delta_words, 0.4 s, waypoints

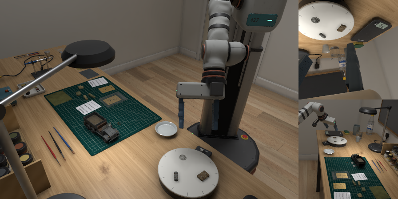R 180 401 474, -4 79 -62, 100 0 -6, 80. Camera 1296, 1 55 83, 100 -1 0

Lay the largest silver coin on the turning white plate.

done
